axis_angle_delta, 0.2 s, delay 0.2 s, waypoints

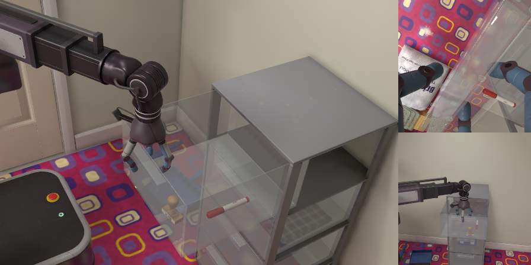R 349 -502 186, 0 0 -100, 100 1 0, 61, tips 0 -37 146, 33 20 146, -34 19 146. Camera -42 -1296 1031, 43 64 -64, 86 -51 7

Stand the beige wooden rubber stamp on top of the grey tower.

position: 0.0 0.0 1.2; rotation: 0.51 0.49 0.71 0.7; gripper: 6.1; thumb: 0.0 0.0 0.0; index: -0.1 0.0 0.0; middle: 0.0 0.0 0.0
